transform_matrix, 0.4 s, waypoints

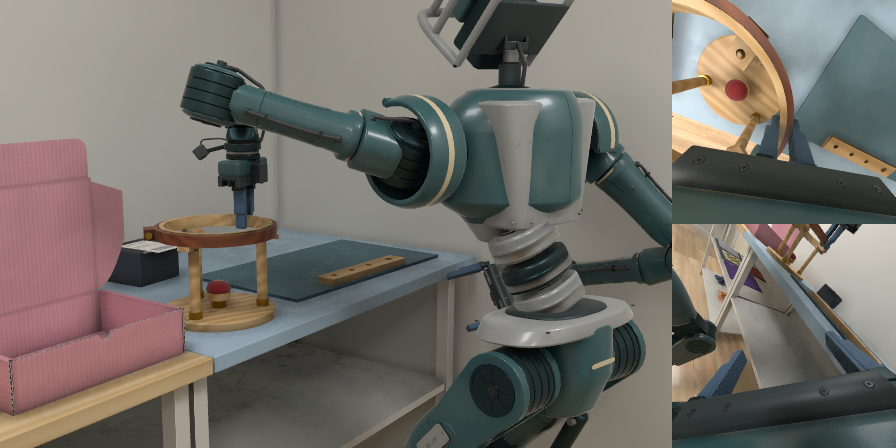R 238 -128 766, 44 88 -19, 62 -14 77, 110. L 425 290 959, 0 0 -100, 46 -89 0, 14. Base. Camera -899 1139 1240, 76 -62 -18, -63 -78 0
right matrix: -0.651 0.621 0.437 0.238 0.456 -0.142 0.879 -0.128 0.608 0.771 -0.191 0.766; gripper: 0.110
left matrix: 0.889 0.458 -0.004 0.425 0.458 -0.889 0.002 0.290 -0.002 -0.004 -1.000 0.959; gripper: 0.014
base: 0.000 0.000 0.000

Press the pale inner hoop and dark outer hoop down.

right matrix: -0.651 0.621 0.437 0.238 0.455 -0.142 0.879 -0.128 0.608 0.771 -0.191 0.766
left matrix: 0.889 0.458 -0.007 0.425 0.458 -0.889 0.008 0.290 -0.002 -0.010 -1.000 0.956; gripper: 0.000
